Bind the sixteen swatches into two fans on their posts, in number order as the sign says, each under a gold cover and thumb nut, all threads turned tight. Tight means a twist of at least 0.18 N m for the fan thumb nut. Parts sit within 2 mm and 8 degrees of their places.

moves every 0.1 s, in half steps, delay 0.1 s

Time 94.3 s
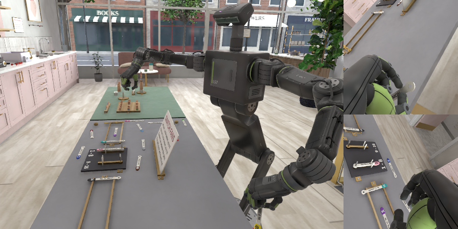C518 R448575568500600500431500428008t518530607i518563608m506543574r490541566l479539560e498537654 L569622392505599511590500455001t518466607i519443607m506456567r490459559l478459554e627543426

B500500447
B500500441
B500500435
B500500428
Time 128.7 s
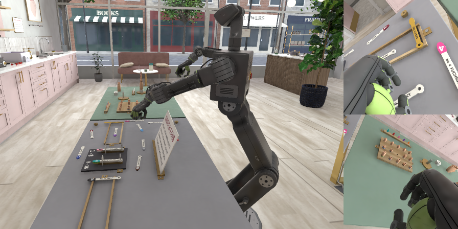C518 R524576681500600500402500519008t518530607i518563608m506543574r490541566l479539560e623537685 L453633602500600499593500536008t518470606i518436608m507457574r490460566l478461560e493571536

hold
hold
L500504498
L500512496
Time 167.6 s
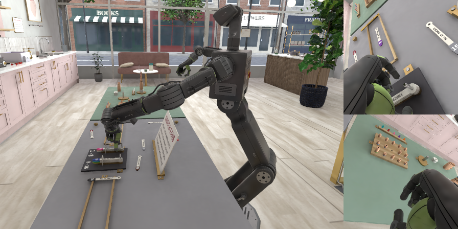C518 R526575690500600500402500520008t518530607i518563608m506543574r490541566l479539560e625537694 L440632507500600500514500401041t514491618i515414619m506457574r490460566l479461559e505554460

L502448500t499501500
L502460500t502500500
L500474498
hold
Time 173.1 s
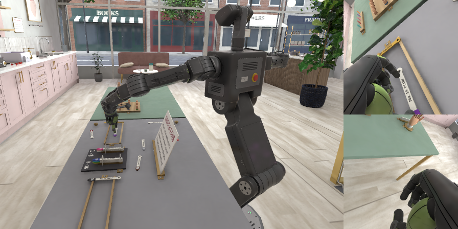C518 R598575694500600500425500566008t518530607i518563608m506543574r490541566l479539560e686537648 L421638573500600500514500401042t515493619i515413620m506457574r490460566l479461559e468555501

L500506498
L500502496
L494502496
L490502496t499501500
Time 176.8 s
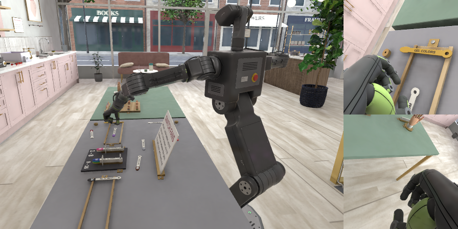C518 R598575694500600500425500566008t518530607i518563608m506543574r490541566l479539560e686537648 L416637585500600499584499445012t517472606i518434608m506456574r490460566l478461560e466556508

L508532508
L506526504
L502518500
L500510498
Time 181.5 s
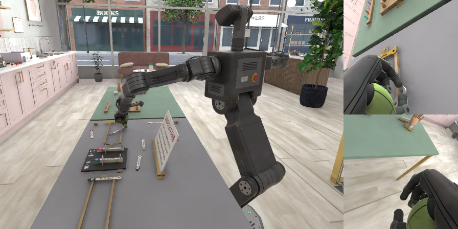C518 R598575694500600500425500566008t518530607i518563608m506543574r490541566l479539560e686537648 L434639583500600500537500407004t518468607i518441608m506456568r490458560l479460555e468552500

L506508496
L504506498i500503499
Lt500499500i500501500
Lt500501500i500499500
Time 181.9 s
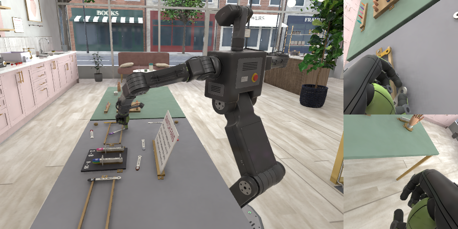C518 R598575694500600500425500566008t518530607i518563608m506543574r490541566l479539560e686537648 L435641582500600499533499406004t518468607i518441608m506456568r490458560l479460555e468553500

Lt500504500i500497500
Lt500506500i500494500
L500498500t500503500m500500503r500500502l500500502
Li499497500m500500505
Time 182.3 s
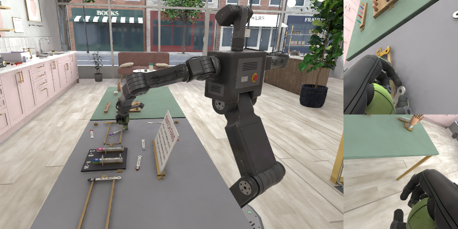C518 R598575694500600500425500566008t518530607i518563608m506543574r490541566l479539560e686537648 L435641582500600499534499406011t518473607i518436608m506456568r490458560l479460555e468553501

Li499499499m500500505
Lr500500502l500500502
Lm500500502
Lr500500502l500500502
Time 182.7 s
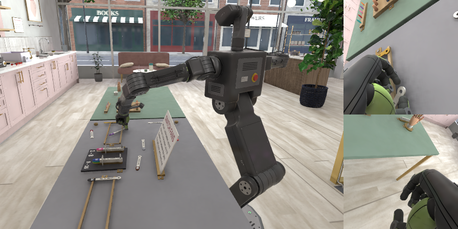C518 R598575694500600500425500566008t518530607i518563608m506543574r490541566l479539560e686537648 L435641583500600499534499406012t518472607i517434607m506457574r490458564l478460558e468553501

Lr500500502
hold
L502496498t499499499r500501502l501501501
L502490498t500495498i501504499m500500499r500501500l501501500
L500482498t500498500i500501500m500500501r500501501l500501500
L500472498500498500500t501495498i501505498m500500499r500500499l500500499
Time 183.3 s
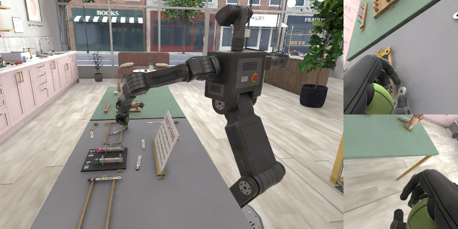C518 R598575694500600500425500566008t518530607i518563608m506543574r490541566l479539560e686537648 L435639582500600499534499406008t518469606i518436607m506457574r490460565l479461559e468552500

L500462498500494500500t500501501i500500501m500500501r500500501l500500501
L500460498500486500500t500497499i501504499m500500499r500500499l500500499
L500464494500476500500t499502501i499498501m500500501r500500501l500500501
L498476490500464500500
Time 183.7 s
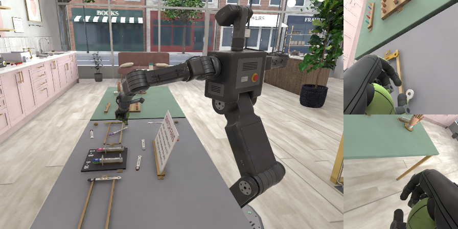C518 R598575694500600500425500566008t518530607i518563608m506543574r490541566l479539560e686537648 L435632582500600499543499410005t518468606i518439607m506457574r490460565l478461559e469549497

L496486490500454500500
L494492490500446500500
L494494490502446502500
L494494492502450502500
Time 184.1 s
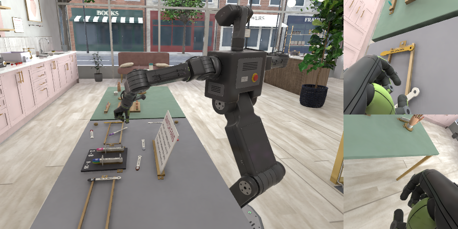C518 R598575694500600500425500566008t518530607i518563608m506543574r490541566l479539560e686537648 L433630580500600499573500431008t517470606i518436608m506457574r490459566l478461560e469549495

L496494492500458500500
L498496494500468500500e496498510
L500496496500480500500
L500496498
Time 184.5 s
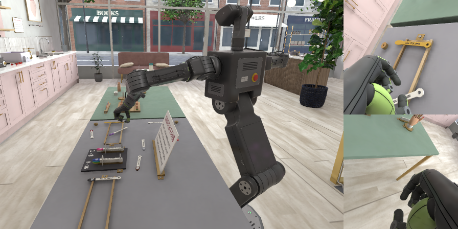C518 R598575694500600500425500566008t518530607i518563608m506543574r490541566l479539560e686537648 L432629579500600500587500451008t517470606i518436608m506457574r490459566l478461560e468550497

L502498498500498500500
hold
L500498498
L500500498
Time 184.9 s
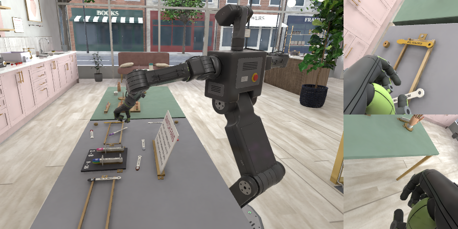C518 R598575694500600500425500566008t518530607i518563608m506543574r490541566l479539560e686537648 L433629579500600499588500452008t517470606i518436608m506457574r490459566l478461560e468550497

L500506498504508498500
L500516498506518496500
L498530496508528494500
L498540496510532492500
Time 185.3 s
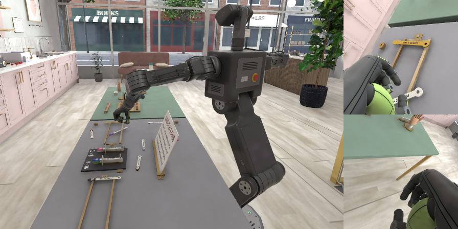C518 R598575694500600500425500566008t518530607i518563608m506543574r490541566l479539560e686537648 L432633579503600503581499441008t517470606i518436608m506457574r490459566l478461560e469550496

L498538498508526494500
L498530500504516496500
L500518498
L502508498
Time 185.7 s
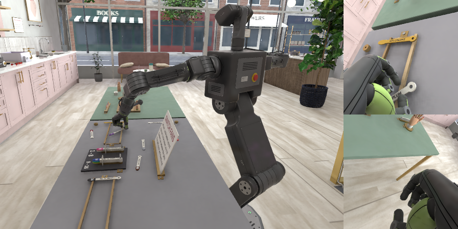C518 R598575694500600500425500566008t518530607i518563608m506543574r490541566l479539560e686537648 L432640579507600506572499431008t517470606i518436608m506457574r490459566l478461560e469552497

L502502498
hold
hold
Lt500495500i500505500
hold
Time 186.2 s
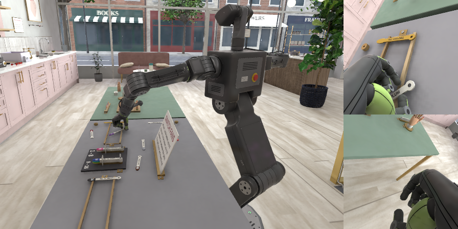C518 R598575694500600500425500566008t518530607i518563608m506543574r490541566l479539560e686537648 L432641578507600506573499431006t517469606i518437608m506457574r490459566l478461560e469552498

Li500505500
Li500505500
Lt500499500i500505500
Lt500502499i500501499
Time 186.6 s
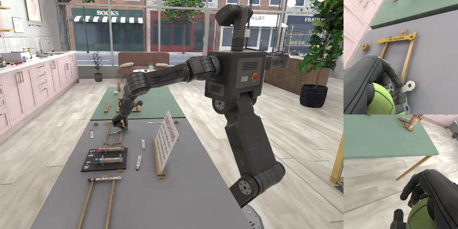C518 R598575694500600500425500566008t518530607i518563608m506543574r490541566l479539560e686537648 L432641579507600506573499431001t517466607i518443609m506457574r490459566l478461560e469552498

Lt501499498i501502498m500500498r500500498l501500498
Lm500500497r500500497l501500497
Lt500497499i500503499m500500497
Lm500500497r500500497l500500497
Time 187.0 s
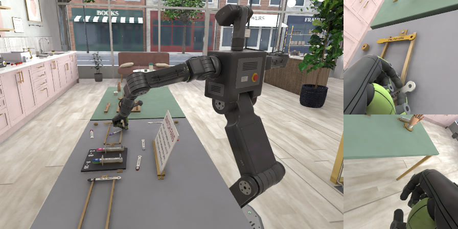C518 R598575694500600500425500566008t518530607i518563608m506543574r490541566l479539560e686537648 L432641579507600506573499431001t518466606i519443608m507457572r491460564l479461557e469552498

Lm500500497r500500497
Li501504498m500500497l500499498
Lm500500497r499499498
hold
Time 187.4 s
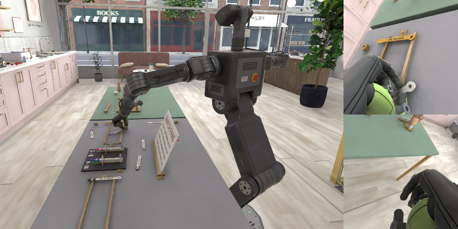C518 R598575694500600500425500566008t518530607i518563608m506543574r490541566l479539560e686537648 L432641579507600506573499431001t517466606i519443608m507457568r490459560l479460555e469552498

L500496498m500499499l500499499
L502492498
L502482498
L502474500502502500500
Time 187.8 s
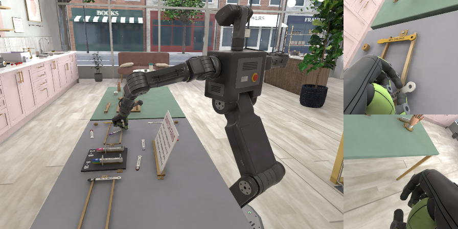C518 R598575694500600500425500566008t518530607i518563608m506543574r490541566l479539560e686537648 L432639578507600506573499431001t517466606i519443608m507456567r490459560l478459554e469551497

L502464502502508500500
L504458502500516500500
L506460504500528500500
L508466510500540500500i500503499
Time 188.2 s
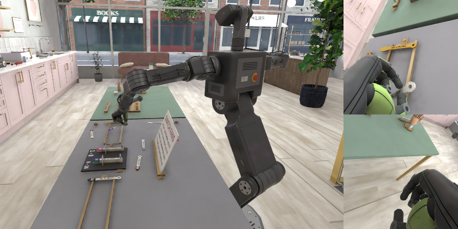C518 R598575694500600500425500566008t518530607i518563608m506543574r490541566l479539560e686537648 L433631579507600506564500423001t517466606i519443608m507456567r490459560l478459554e469548495

L506474512500546500500
L508482512500550500500
L510484512500554500500
L509484514500560500500
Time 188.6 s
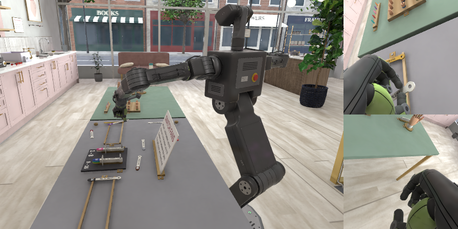C518 R598575694500600500425500566008t518530607i518563608m506543574r490541566l479539560e686537648 L434627582509600503533499406001t517466606i518443608m507456567r490459560l478459554e468548497

L509482516502564498500
L511480518502566498500
L511482516500562498500
L509484514500554500500
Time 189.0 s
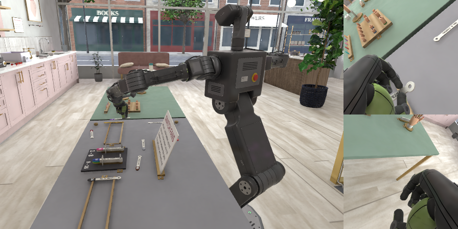C518 R598575694500600500425500566008t518530607i518563608m506543574r490541566l479539560e686537648 L436624586511599499487500401001t517466606i518443608m507456567r490459560l478459554e466552505

L506488510500542498500e490504546
L504490504500528498500e493500534
L504492502500516500500
L504498498500506500500
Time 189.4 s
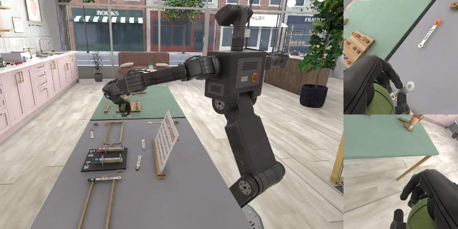C518 R598575694500600500425500566008t518530607i518563608m506543574r490541566l479539560e686536648 L436622587511599496465501406001t517466606i518443608m507456567r490459560l478459554e465553512

L502498498
hold
hold
B499501503
B497503513
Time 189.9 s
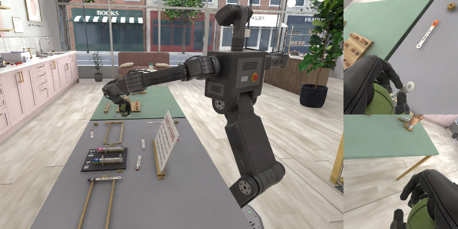C518 R598575694500600500425500566008t518530607i518563608m506543574r490541566l479539560e686537648 L436622587511599496464501407001t517466606i518443608m507456567r490459560l478459554e465553512

B493507528
B489510543
B486513554
B483515564
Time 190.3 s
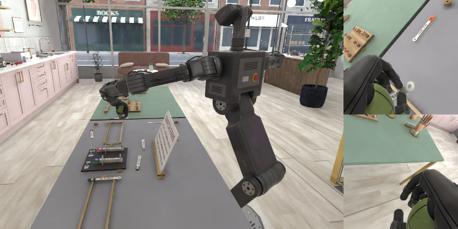C518 R584576689499600500419500558008t518530607i518563608m506543574r490541566l479539560e674536652 L434622568511599497473500404001t517466606i518443608m507456567r490459560l478459554e470553491

B482517570
B481517574
B481517574
L502498502 B481516571
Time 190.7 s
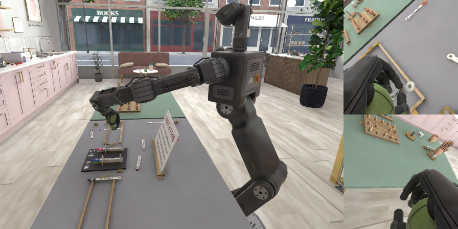C518 R555575674500600500408500540008t518530607i518563608m506543574r490541566l479539560e650536657 L433622523512599500494501400001t517466606i518443608m507456567r490459560l478459554e485553456

B483515564
B486513555
B489511544
B492507530
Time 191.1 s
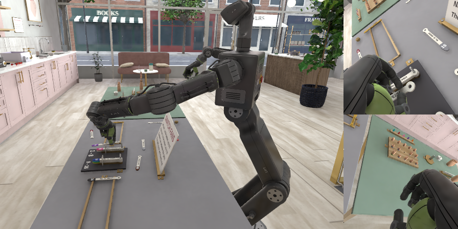C518 R533575656500600500403500522008t518530607i518563608m506543574r490541566l479539560e631537657 L441622486511599502513501401001t517466606i518443608m507456567r490459560l478459554e503553431

B496504515
Lt500498499i501504497
hold
hold
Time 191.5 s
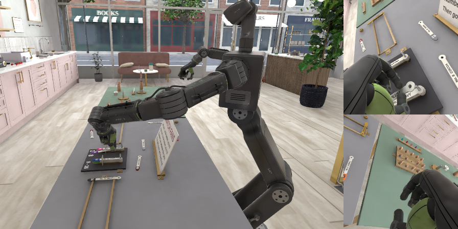C518 R529575651500600500402500518008t518530607i518563608m506543574r490541566l479539560e628537657 L443622478511599503516501401001t517466607i519443608m507456567r490459560l478459554e506553428

hold
hold
hold
hold
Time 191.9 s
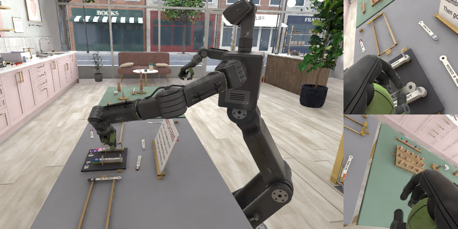C518 R529575652500600500402500518008t518530607i518563608m506543574r490541566l479539560e628537657 L443622478511599502516501401002t517466607i519444607m507456567r490459560l478459554e506553428

hold
hold
L500498506
L498498510498502500500i500503499
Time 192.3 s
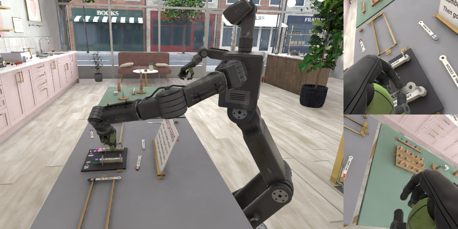C518 R529575652500600500402500518008t518530607i518563608m506543574r490541566l479539560e628537657 L443622478511599502516501401002t517466607i519444607m507456567r490459560l478459554e505553428

L498496508
hold
L502498500
hold
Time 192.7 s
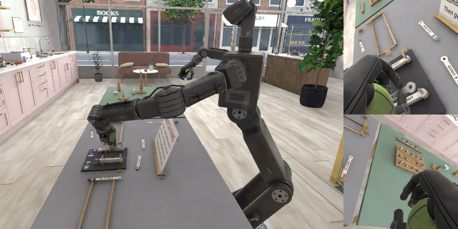C518 R529575652500600500402500518008t518530607i518563608m506543574r490541566l479539560e628537657 L443622480512599501516500401002t517466607i519444608m507456567r490459560l478459554e505553429

hold
L504502500500498500500
L504508500
L506516500500496500500
L506522502
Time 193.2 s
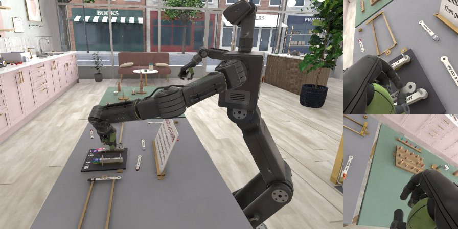C518 R529575652500600500402500518008t518530607i518563608m506543574r490541566l479539560e628537657 L443623480512599502517500401002t517466607i519444608m507456567r490459560l478459554e505554429

L506522502500496500500
L504520502
L504518500
L502516500500500502500
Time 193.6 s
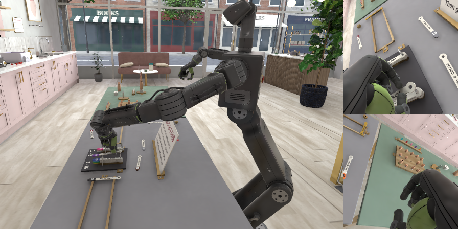C518 R529575652500600500402500518008t518530607i518563608m506543574r490541566l479539560e628537657 L444628480512599502519499402002t517466607i519444608m507456567r490459560l478459554e505556429

L502516500500500508500
L502516500498500512500
L502516498497500514500
L504516498497500514500
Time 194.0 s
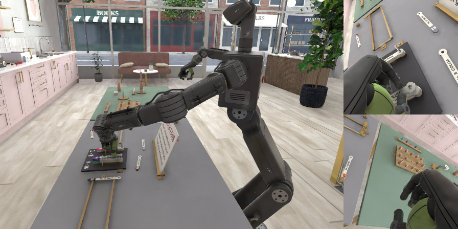C518 R529575652500600500402500518008t518530607i518563608m506543574r490541566l479539560e628537657 L444632480506600501519500402002t517466607i519444608m507456567r490459560l478459554e507557428

L504512500498500510500
L502506500i500502499
Lt500499500i500501500
Lt500501500i500499500
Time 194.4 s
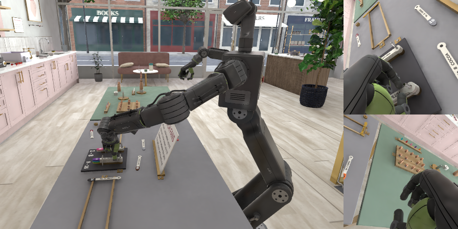C518 R529575652500600500402500518008t518530607i518563608m506543574r490541566l479539560e628537657 L444635480500600499519499402001t517466607i518444608m507456567r490459560l478459554e507557427

Lt500504501i500497500
Lt500506501i499495500
Lt500502500i499494500m500501503r500500502l500501502
Lt500500499m500501505r500502503l500501504
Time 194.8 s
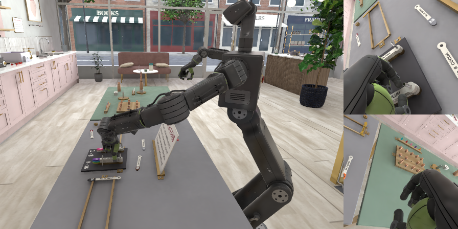C518 R529575652500600500402500518008t518530607i518563608m506543574r490541566l479539560e628537657 L444635480500600499519499402008t517471608i518440608m507456567r490459560l478459554e507557427

Lm500500505r500502503
Lm500500504r500501503l501501503
Ll501500502
Lr500500502
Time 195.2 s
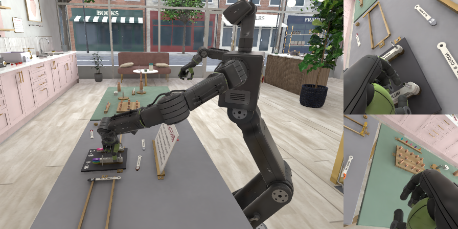C518 R529575652500600500402500518008t518530607i518563608m506543574r490541566l479539560e628537657 L444635480500600499519499402008t517470607i518436608m507457573r490461565l479461559e507557427

Lr500499502l500500501
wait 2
R496504494500504500500 L502490498
R486514487500510500500 L502480498
R471530479500520500500 L502466500
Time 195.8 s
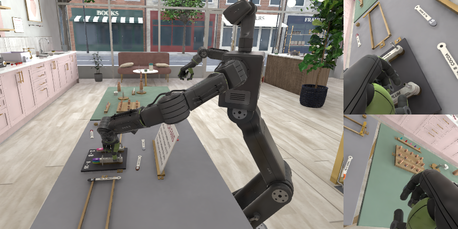C518 R527577650500600500402500522008t518530607i518563608m506543574r490541566l479539560e626537657 L444633480500600499519499402008t517470607i518436608m507457574r490460566l478461560e508556427

R459542472500528500500 L502450500502498502500
R449552466500534500500 L506434500502492502500
R441560460500540502500 L514422499500484500500
R438564456500542502500 L522410501500472500500
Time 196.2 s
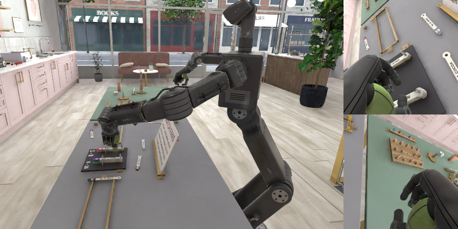C518 R517588644500600500411500545008t518530607i518563608m506543574r490541566l479539560e611540660 L445620480500600500525500403008t517470607i518436608m507457574r490460566l478461560e511550421

R438562458500542502500 L528404501500462500500
R440562458500542500500 L536400501502456500500
R439564460500542500500e387534478 L538398501502452500500
R438564458500542502500 L540396501502448498500
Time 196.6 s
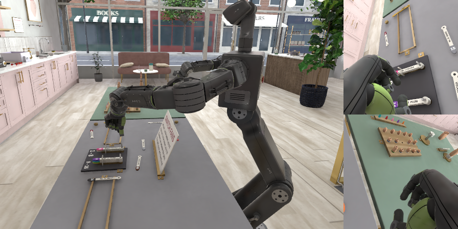C518 R503603635500600500429501570008t518530607i518563608m506543574r490541566l479539560e587548657 L452599480499600500554501416008t517470607i518436608m507457574r490460566l478461560e522541412

R437562460500542502500 L538400501502450498500
R440564458500542500500 L534410501500454498500
R439562460500542500500 L530422503500460498500
R438564458500542500500 L522442503500470500500
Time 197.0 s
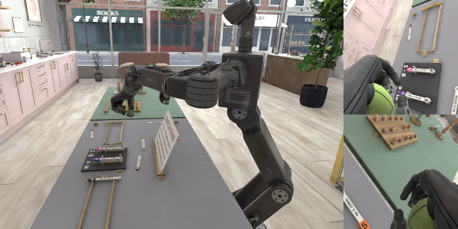C518 R489616626500600500454500589008t518530607i518563608m506543574r490541566l479539560e564557646 L458580480499600500579501438008t517470607i518436608m507457574r490460566l478461560e528537408

R439562460500540502500 L516464501500482500500
R447556462500536502500e427532421 L508482500
R455546470500530502500
R467532479500522500500
